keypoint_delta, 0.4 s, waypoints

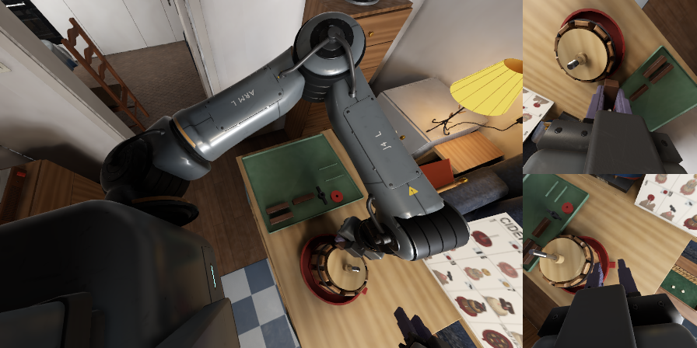R 384 577 -139, 26 79 56, 90 0 -43, 30. L 244 544 49, 1 100 1, -75 0 67, 23. Base. Camera 824, 0 90 44, 100 0 0

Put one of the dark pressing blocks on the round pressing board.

R500500500 L536489402513499482483499515 B500500500
